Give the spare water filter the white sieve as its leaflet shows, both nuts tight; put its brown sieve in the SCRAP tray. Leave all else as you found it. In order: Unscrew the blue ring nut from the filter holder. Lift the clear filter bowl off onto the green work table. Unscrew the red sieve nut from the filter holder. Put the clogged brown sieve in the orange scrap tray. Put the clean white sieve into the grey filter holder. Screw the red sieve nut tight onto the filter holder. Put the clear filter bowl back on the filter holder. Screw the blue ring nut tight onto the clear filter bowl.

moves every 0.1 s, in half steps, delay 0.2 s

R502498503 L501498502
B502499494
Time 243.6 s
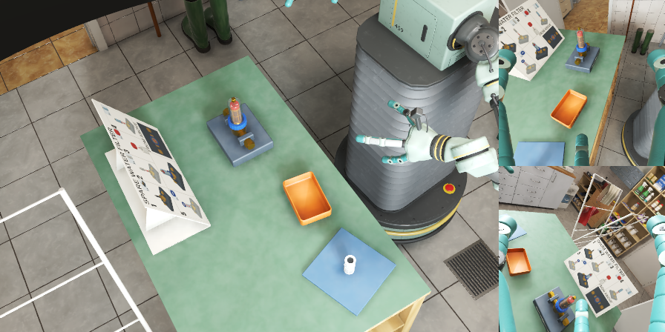C558 R513765553465521409406489533142t500418647i571541647m429541647e488783649 L556805465426539555542464583142t500582647i571459647m429459647e646833446

B505495480
B509491465
R492500506 B510490460
B508493470
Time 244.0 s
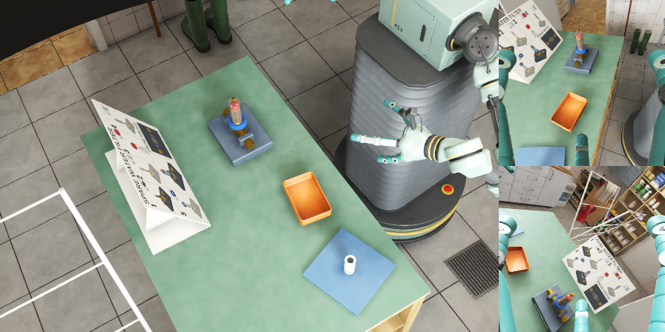C558 R509764560459521411409489539142t500418647i571541647m429541647e489783656 L545805469429538559548464580142t500582647i571459647m429459647e636833445

hold
hold
L518496497
hold
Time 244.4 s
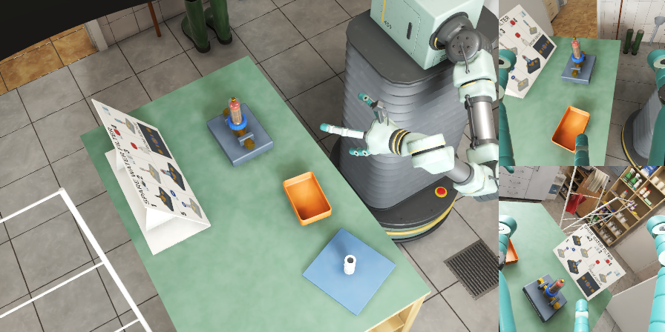C558 R504765565456521413410490543142t500418647i571541647m429541647e490783662 L537805473432539562551464578142t500582647i571459647m429459647e627833444

hold
hold
hold
hold
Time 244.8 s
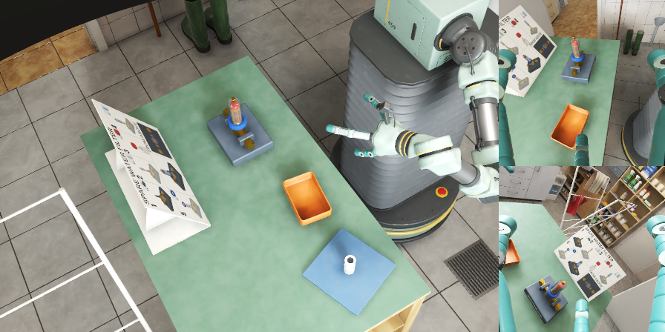C558 R505765564456521413410489542142t500418647i571541647m429541647e490783662 L539805472432539562551464578142t500582647i571459647m429459647e627833444

hold
hold
hold
hold
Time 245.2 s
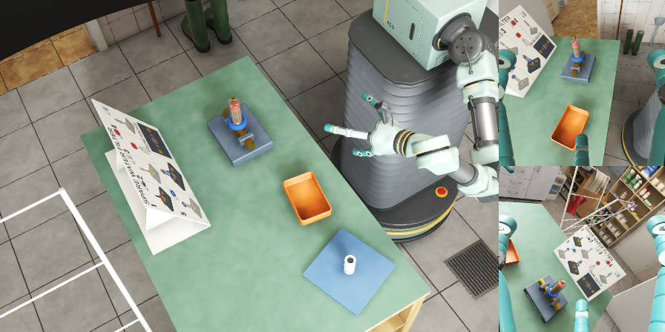C558 R505764564456521413410489542142t500418647i571541647m429541647e490783662 L539805473432539562551464578142t500582647i571459647m429459647e627833444

R493510498499504486500t500502500i498499500m502499500
R484522492499508468500t500511500i491495500m509495500
R469546481500516440500t500512500i490494500m510494500
R457564472501526417500t500510500i491495500m509495500
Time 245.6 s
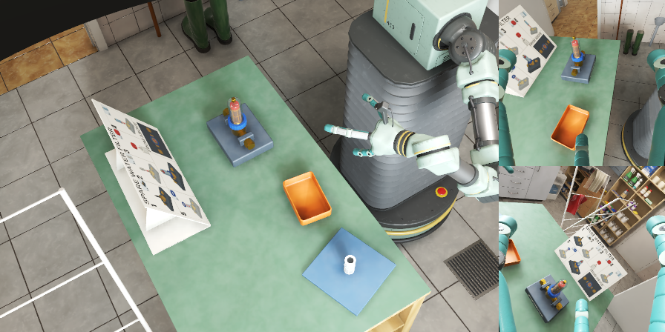C558 R504766563456524413410495544140t500422647i568539647m432539647e490784661 L539805473432539562551464578142t500582647i571459647m429459647e627833444

R447580465501536400500t500507499i491495499m509495499
R443584463500544396500t500506500i491495500m509495500
R441588461503552396500t500505500i491495500m509495500
R441588461505558399500t500506500i490494500m510494500
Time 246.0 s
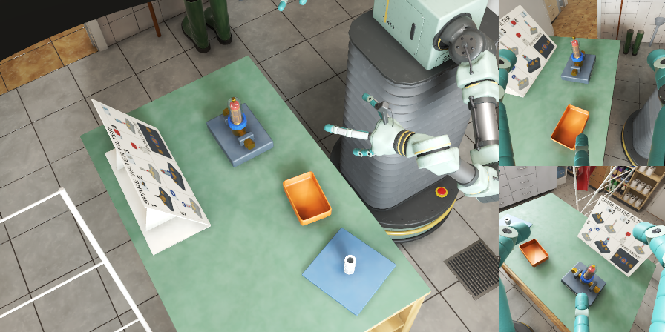C558 R495781557461549422434544561111t500435647i554531647m446531647e486788654 L539805472432539562551464578142t500582647i571459647m429459647e627833444

R441588461507566405500t500507500i490494500m510494500
R441586461509572408500t500508500i490494500m510494500
R440586460511578414500t500508500i490494500m510494500
R440588460514582418500t500508500i490494500m510494500
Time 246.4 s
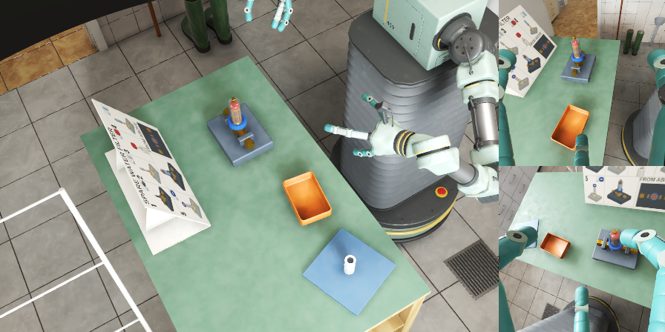C558 R486794552468570436484563576091t500442647i544525647m456525647e482792643 L539805472432539562551464578142t500582647i571459647m429459647e627833444

R440588460517586425500t500508500i490494500m510494500
R439588461519590431500t500508500i491495500m509495500
R439590461524594438500t500511500i495497500m505497500e497522408
R439590461526598444500t500512500i496498500m504498500
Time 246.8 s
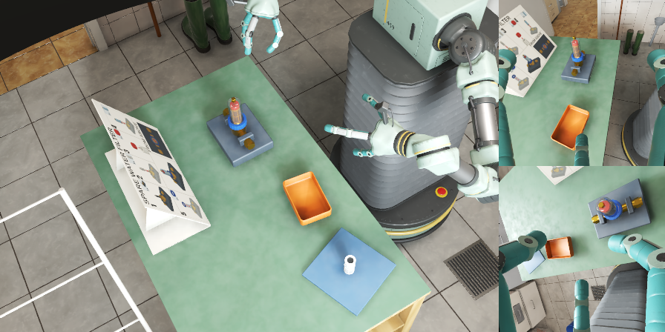C558 R476810545479588457548548573067t500452647i533519647m467519647e480795630 L539805472432539562551464578142t500582647i571459647m429459647e627833444

R440590460529600449500t500512500e507506395
R441588461531602457500t500508498i488493496m512493496e513494396
R447580465532594466500t500503500i499500500m501500500e519484399
R453568470529584476500t500501500i502501500m498501500e523486401
